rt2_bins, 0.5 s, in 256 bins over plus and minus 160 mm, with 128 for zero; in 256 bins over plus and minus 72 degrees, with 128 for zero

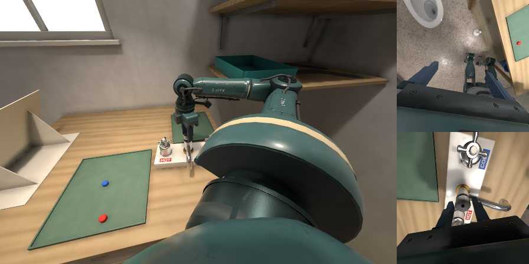R 325 -429 954, 0 0 -100, -86 52 0, 42. L 307 281 1163, 0 0 -100, 0 -100 0, 110. Base. Head -61 38. Camera 72 -75 1307, 39 -69 -61, -87 -49 0

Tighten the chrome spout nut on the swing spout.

0 129 127 128 128 128 233 158 128 128 128 128 128 128 0 128 128 128 128 128
